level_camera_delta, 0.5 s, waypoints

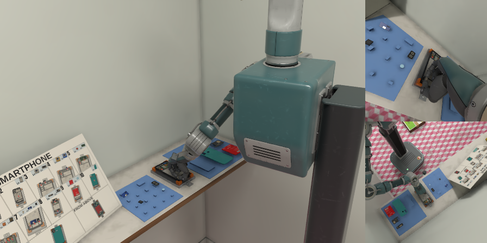R -54 756 1115, 1 100 0, -69 1 72, 3, tips 18 33 106, 19 59 108, 6 44 65, -10 42 57, -21 41 52. Base. Camera 1630, -2 41 91, 100 5 0

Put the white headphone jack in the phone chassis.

R500500500500500500502t500498500i500502500m500500500r500500500l500500500 B500500500
